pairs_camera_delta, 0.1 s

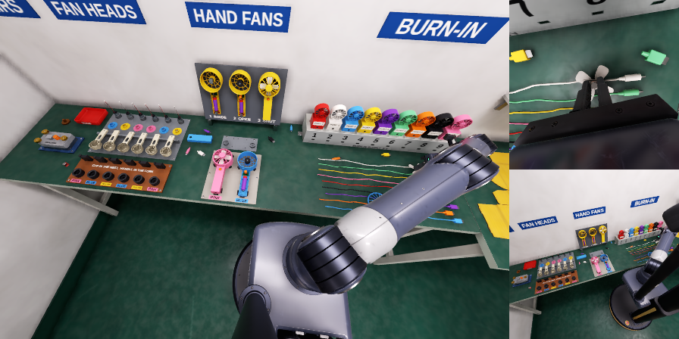R 741 -8 837, -1 31 95, 100 -5 2, 15. Base. Camera 743, 0 -49 -87

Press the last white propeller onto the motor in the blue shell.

position x=+0 y=+0 z=+0 grip=-6 | base forward=+0 left=+0 turn_left=+0.0
